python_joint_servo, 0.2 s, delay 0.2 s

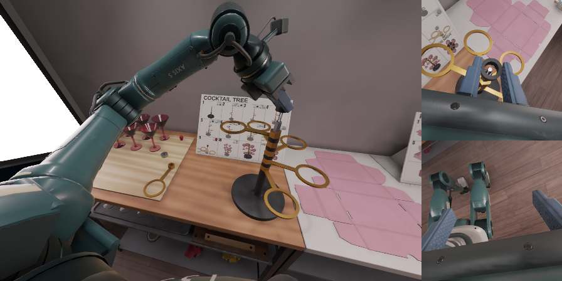R joints 145 72 -96 139 -43 106 -107, 216 -250 306, 0 0 -100, 0 -100 0, 110. L joints 97 34 -61 106 -96 76 26, 490 20 375, 49 -55 -68, -75 -66 0, 27. Torso joints 330. Base. Head 25 34. Camera 110 37 496, 75 35 -56, 43 -90 0
right.servo_j([2.525, 1.256, -1.682, 2.424, -0.758, 1.849, -1.871])
right.gripper.move(0.110)
left.servo_j([1.685, 0.587, -1.071, 1.849, -1.675, 1.331, 0.453])
left.gripper.move(0.027)
torso.move(0.330)
base.move(0.000, 0.000, 0.000)
head.move(0.440, 0.600)

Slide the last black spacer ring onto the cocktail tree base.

left.servo_j([1.615, 0.612, -1.101, 1.909, -1.740, 1.276, 0.472])
left.gripper.move(0.000)
